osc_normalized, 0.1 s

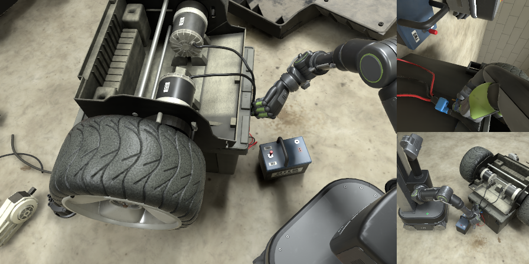R 523 -111 254, 65 54 -54, -65 76 -2, 1, tips 16 36 113, 20 56 111, 6 50 65, -12 46 60, -25 44 54. Camera 172 295 1119, 42 -23 -88, -63 -77 -10

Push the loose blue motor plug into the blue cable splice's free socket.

[0.000, 0.000, 0.000, 0.000, 0.000, 0.000, 1.00, 0.000, 0.000, 0.000, 0.000, 0.000, 0.000, 0.000, 0.000, 0.000, 0.000, 0.000, 0.000, 0.000, 0.000, 0.000]
